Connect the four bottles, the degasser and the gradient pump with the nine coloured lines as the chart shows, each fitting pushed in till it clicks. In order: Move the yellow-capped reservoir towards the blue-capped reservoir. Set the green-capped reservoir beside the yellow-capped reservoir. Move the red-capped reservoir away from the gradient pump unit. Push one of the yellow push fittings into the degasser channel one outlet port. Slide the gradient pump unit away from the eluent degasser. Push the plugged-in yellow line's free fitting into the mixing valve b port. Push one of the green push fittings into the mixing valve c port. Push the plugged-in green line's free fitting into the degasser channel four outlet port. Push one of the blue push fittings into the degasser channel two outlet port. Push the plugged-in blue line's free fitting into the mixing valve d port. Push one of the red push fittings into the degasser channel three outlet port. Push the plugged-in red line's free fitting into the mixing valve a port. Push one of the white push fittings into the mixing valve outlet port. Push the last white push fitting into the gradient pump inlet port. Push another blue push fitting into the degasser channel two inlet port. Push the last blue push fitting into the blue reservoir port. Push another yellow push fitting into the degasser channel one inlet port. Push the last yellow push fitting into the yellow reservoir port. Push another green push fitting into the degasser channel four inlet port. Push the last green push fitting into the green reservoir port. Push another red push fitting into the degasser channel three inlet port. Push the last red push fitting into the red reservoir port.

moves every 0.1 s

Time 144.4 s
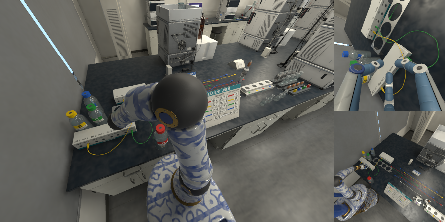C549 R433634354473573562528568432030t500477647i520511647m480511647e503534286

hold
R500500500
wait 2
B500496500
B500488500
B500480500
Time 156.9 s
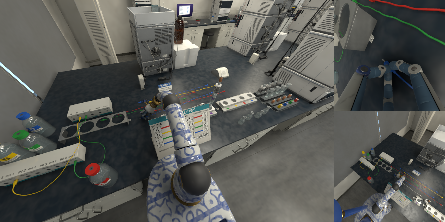C549 R444695402438575476570567526001t500496640i510502643m490502643e503602353

R500501500
hold
hold
hold
R500490499
R500479499
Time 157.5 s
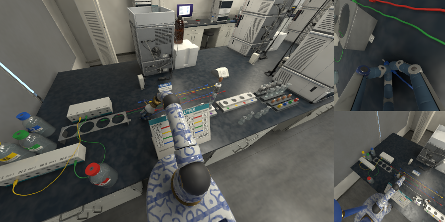C549 R444695402438575476570567526001t500496640i510502643m490502643e503601353

R500466499
R501459500
R501462500500499500500
R500470500
R499480500
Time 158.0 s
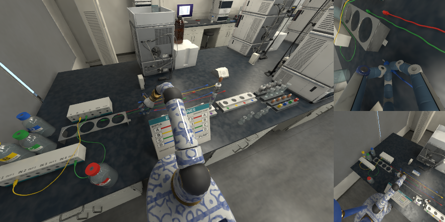C549 R444676402438575476570566527001t500496640i510502643m490502643e504588350

R500488499
R500494499
hold
hold
hold
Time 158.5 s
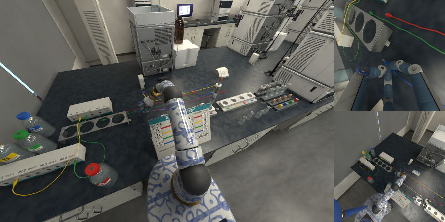C549 R444673402438575476570567527001t500496640i510502643m490502643e504586349

hold
B493502500
B479506500
B465510500
B456513499
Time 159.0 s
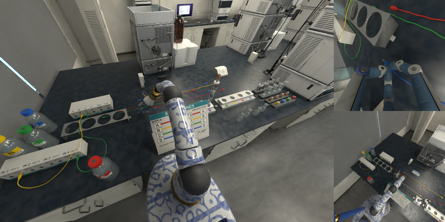C549 R444673402438575476570567527001t500496640i510502643m490502643e504586352

B454514499
B458512500
B468509500
B482505500
B494505500
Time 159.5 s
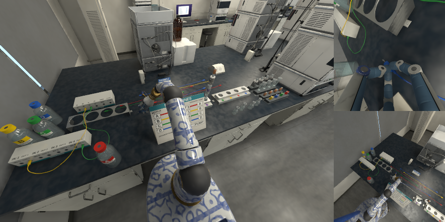C549 R444673402438575476570567527001t500496640i510502643m490502643e504586350

B500510500
B501518500
B501526500
B501534500
B501540501
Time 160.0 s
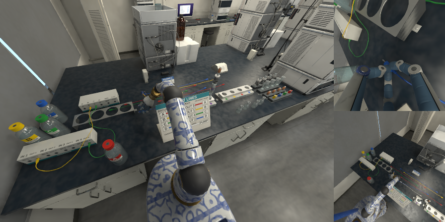C549 R444673402438574476570567527001t500496640i510502643m490502643e504586349

B501546501
B502551501
B502554501
B502556501
B501556501
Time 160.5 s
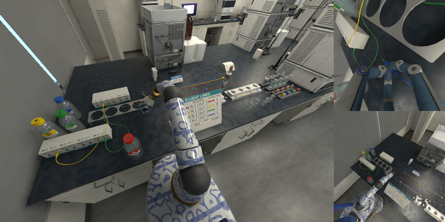C549 R444673402438575476570567527001t500496640i510502643m490502643e507586350

B501555501
B502553501
B502549500
B501543500
B501537501
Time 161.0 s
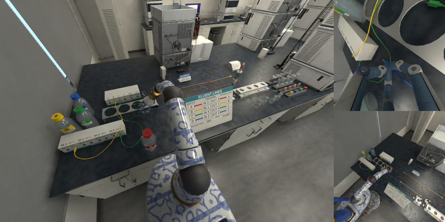C549 R444673402438575476570567527001t500496640i510502643m490502643e506586350

B501530501
B500522500
B500513500
hold
hold
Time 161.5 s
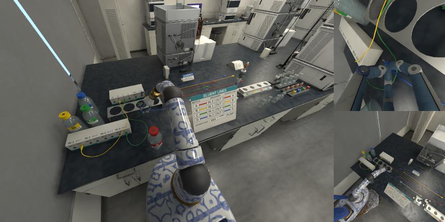C549 R444673402438575476570567527001t500496640i510502643m490502643e504586349

hold
hold
hold
hold
hold
hold
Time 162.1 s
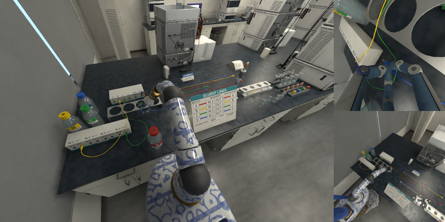C549 R444673402438575476570567527001t500496640i510502643m490502643e504586349

R502498492500497500500
R504497483500492500500
R505496477500485500500
R504496475500478500500
R503497474500472500500
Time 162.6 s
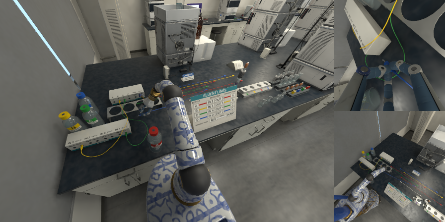C549 R446671391446575462561567544001t500496640i510502643m490502643e503584348

R502497474500468500500
R501497475499467499500
R499497475499467499500
R498497476499467500500
R497497476500466500500
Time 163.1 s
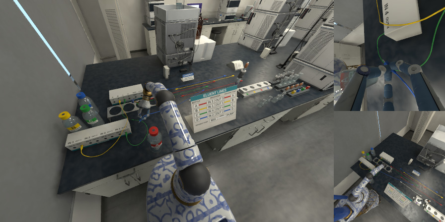C549 R447670378476575438526567570001t500496640i510502643m490502643e495592348

R495497476500467499500
R493497475499467499500
R492498475499466499500
R490498476500466500500
R489498476500467500500
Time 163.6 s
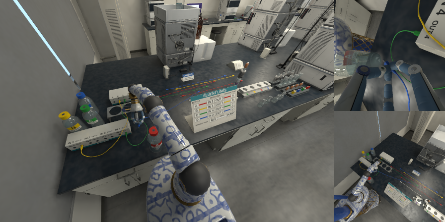C549 R445669365516575435482566573001t500496639i510502643m490502643e481596343

R487498476499467499500
R485498476500467499500
R484499477500467499500
R483499478500467500500
R482500479500468500500
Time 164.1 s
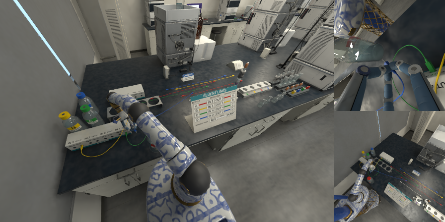C549 R438668354550574455444567549000t500496639i510502643m490502643e466596332

R481499479500468499500
R480500479500468499500
R479500481501467500500
R479501481501467500500
R479501481500468500500
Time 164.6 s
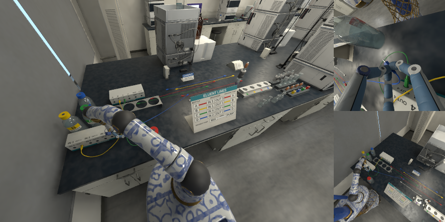C549 R428669345567574492427567510000t500496639i510502643m490502643e454593317

R478502482500468500500
R477502483500468500500
R477502483501468500500
R478503483501468500500
R478503484500467500500
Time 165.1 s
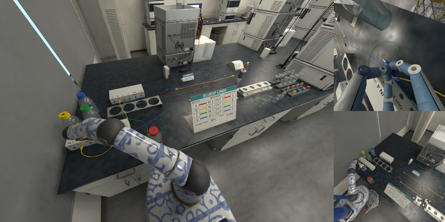C549 R416670337561573530434568467000t500497639i510502643m490502643e448587302

R478503485500467500500
R478504486500468501500
R479505487501468501500
R480506487501467501500
R480506487500467500500
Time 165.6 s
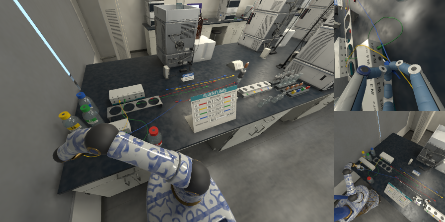C549 R404673331533573559464568436000t500497639i510502643m490502643e448579291

R480506488500468500500
R480507490500468501500
R479508490500467501500
R477509491500468501500
R474512493500469501500
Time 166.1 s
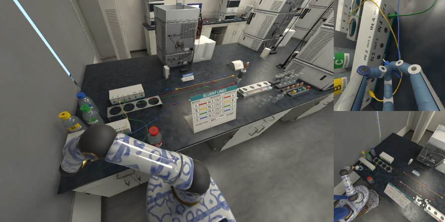C549 R391678326495574568506568427000t500497639i510502643m490502643e450572286

R470515497500475501500
R469518502500482500500
R473516510500491501500
R480513515
R488508515
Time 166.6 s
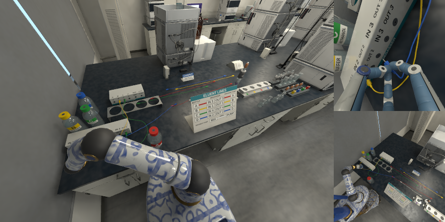C549 R377686328480574565522568430000t500497639i510502643m490502643e447580287

R494505511
R498502507
R500500503
hold
hold
hold
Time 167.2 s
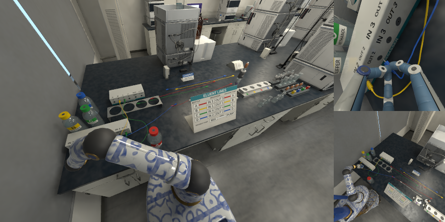C549 R376686331480574565522568430000t500497639i510502643m490502643e446582289

R499498504500497500500
R497497507500495500500
R497498507
R497501505
R498502503
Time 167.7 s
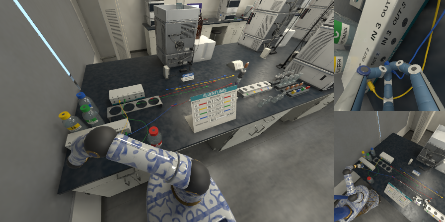C549 R375686333477574564525568431000t500497639i510502643m490502643e447582290

R498502503
R498500503
R499499504
hold
hold
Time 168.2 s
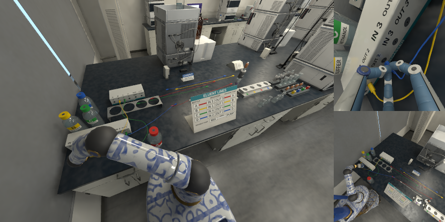C549 R374686335477574563525568431000t500497639i510502643m490502643e446583291

hold
R499499504
R498499507
R498500508
R498500508
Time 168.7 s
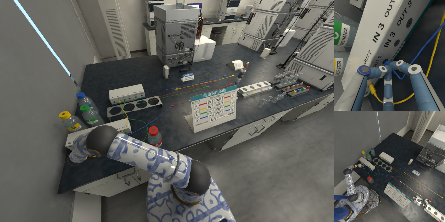C549 R373686336477574563525567431000t500498638i510503643m490502643e446583292

R498500509
R498499509
hold
hold
R499500503t500510492m530486474
R500500500500500500500t500505497i476489483m523489483
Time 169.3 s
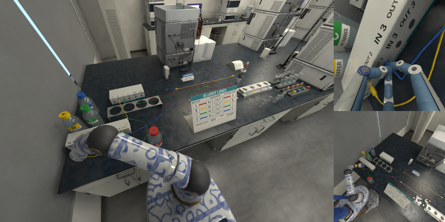C549 R373686337477574563525567430000t500499638i510503643m490503644e446584293

R500500500t500494504i491498496m509498496
R501498500t500484508i505506502m495506502
R504490499t500480507i510509503m490510503
R511482499t500484505i512511503m488511503
R522474504500502500500t500492502i508506502
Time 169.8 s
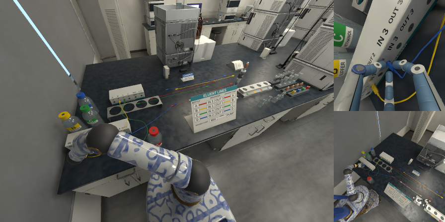C549 R375683337477574563525567430024t500481645i517510646m482510646e448579292

R533471513500505500500t500495502i503502501m497502501e520467507
R543472522500508499500t500497501i500499500m501499500
R549475528500511499500t500499500i499499500
R552479532500512499500
R553483534500513499500
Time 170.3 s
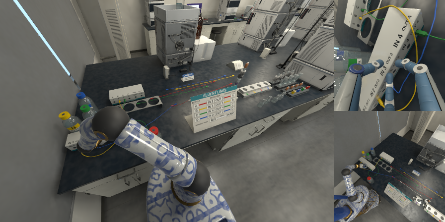C549 R397669348486574566515567428031t500477647i520512647m480512647e460563296

R554485535500513499500
R555486534500513500500
R556488534500512500500
R556490533499511499500
R556490533499512499500
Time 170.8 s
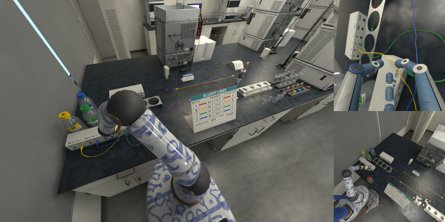C549 R426662366500574567499567426030t500477647i520512647m480512647e473553301

R556491531500512499500
R557491531500511499500
R557492531500511499500
R557492530500511500500
R557492530500511500500
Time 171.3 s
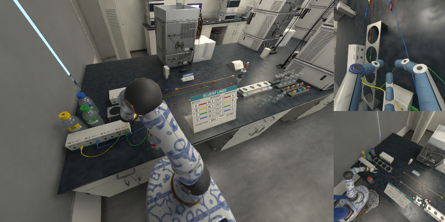C549 R456658383514574565484567427030t500477647i520512647m480512647e484548305

R557491531500511499500
R557491531500511499500
R557491531500511500500
R556490531500511500500
R555489533500512499500
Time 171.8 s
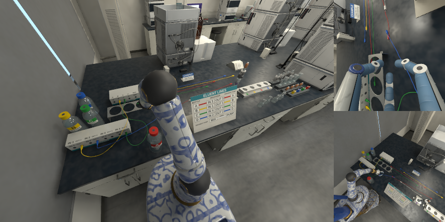C549 R487653399526575561470567432030t500477647i520512647m480512647e494546311

R554488533500512499500
R554486534501512500500
R554484535501511500500
R552483536500511500500
R551483536500510500500
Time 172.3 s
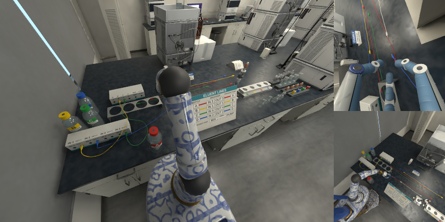C549 R515646418539575554456566439030t500477647i520512647m480512647e504549321

R550482537501508500500
R549481537501506499500
R545482534
R539484529501501500500
R531487523
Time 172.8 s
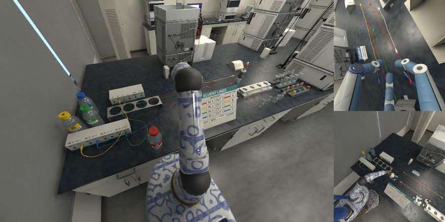C549 R540637436544575550451567444030t500477647i520512647m480512647e516555331

R524491517501500500500
R517494512
R510496507
R504498503
hold
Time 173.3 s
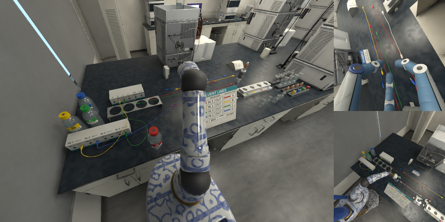C549 R547634441544574550451567444030t500477647i520512647m480512647e521558334

hold
R500500500
B500501500
B501507500
B502518500
B504530500
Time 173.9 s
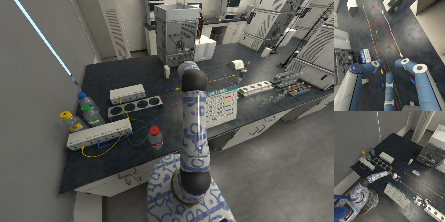C549 R548634442544574550451567444030t500477647i520512647m480512647e520558334

B506540500
B507548499
B507553499
B507555499
B507554499
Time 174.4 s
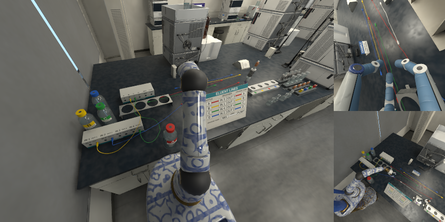C549 R548634442544574550451567444030t500477647i520512647m480512647e521558334

B507549500
B506539500
B504528500
B502516500
hold
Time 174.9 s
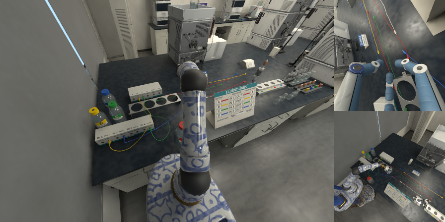C549 R548634442544574550451567444030t500477647i520512647m480512647e521558334

hold
hold
hold
hold
hold
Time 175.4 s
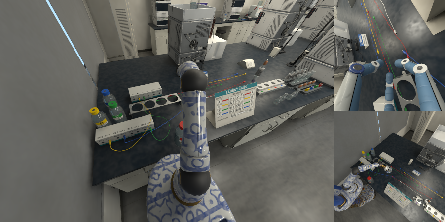C549 R548634442544574550451567444030t500477647i520512647m480512647e521558334

R500500500
R500504500e500505500
R500512500e500513500
R500521500e500520500
R500526500e499523501
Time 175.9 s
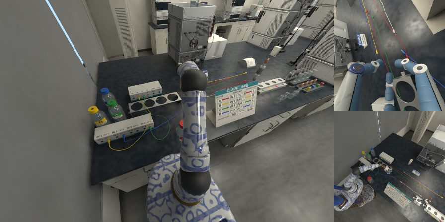C549 R548634442544574550451567444030t500477647i520512647m480512647e521558334

R500526500e499523501
R500524500e500522501
R500521500e500521500
R500519500e500520499
R500515500e501519498
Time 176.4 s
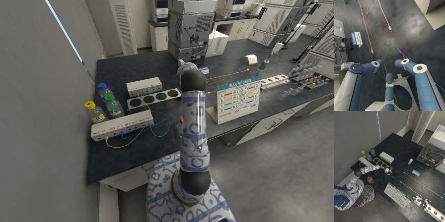C549 R548636442544574550451567444030t500477647i520512647m480512647e521558335

Re501512498
hold
hold
hold
hold
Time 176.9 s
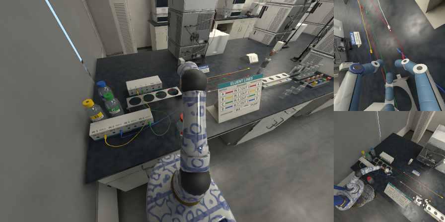C549 R548634442544574550451567444030t500477647i520512647m480512647e521558334

R502515500
R505531500
R509547502500501500500
R511556502
R510552504500501500500
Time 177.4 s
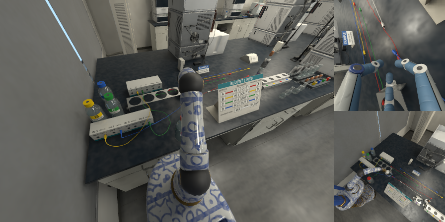C549 R551652442545574550450567445030t500477647i520511647m480512647e520565340

R508540506
R506526506
R505516504
R503508501
hold
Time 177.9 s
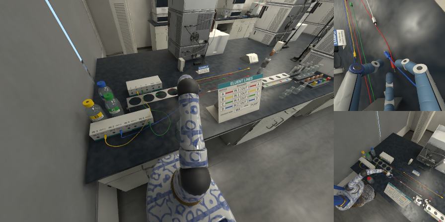C549 R554665445545574550450567445030t500477647i520512647m480512647e520574346

R500500500
hold
hold
R506500507
R512500515
R519501523500501500500
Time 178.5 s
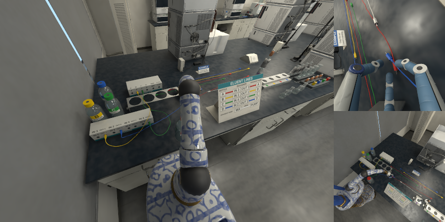C549 R557665448545574549450567445030t500477647i520512647m480512647e522576347

R522502527500503500500
R524505528500505500500
R523508526501507500500
R517512517501508500500
R509515509501507500500
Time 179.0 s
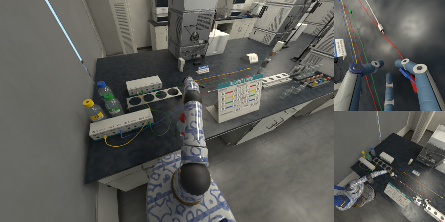C549 R567669460549575544445566449030t500477647i520512647m480512647e531599354

R504514504
R501512502501501499500
R501509501
R500506500
R500503500
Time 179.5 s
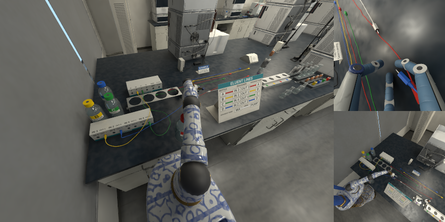C549 R568675461551574543443567452030t500477647i520511647m480511647e530607356

hold
R498501498
R496501496
R494501494
R492500492
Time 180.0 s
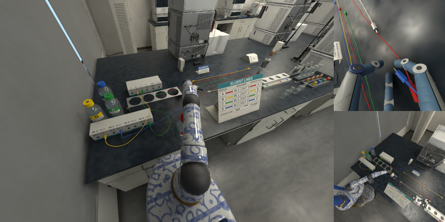C549 R567675460551574543443567452029t500477647i519510646m481510646e529603355

R492500491
R492500491i501502501m499503501
R493500492i501503501
R493500492
R495501493
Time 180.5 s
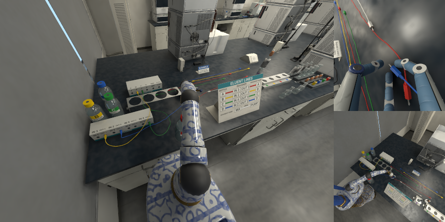C549 R563675455551574543443567452029t500477647i519510647m481510647e526595354

R496501495m499503500
hold
R499501499i501503500m499504500
hold
Rt500503500i498501500m501501501
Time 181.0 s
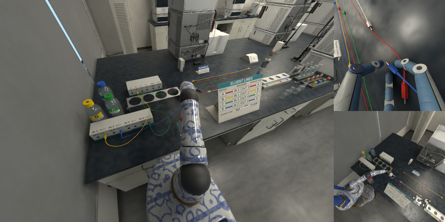C549 R562675454551574543443567452029t500477647i519511646m480511646e525593354

Rt500503499i496498499m503499499
Rt500513495i484491493m515492493
Rt500522488i472484482m527485483
Rt500523487i472484480m528484481
R500500500t500512494i481491487m519491488
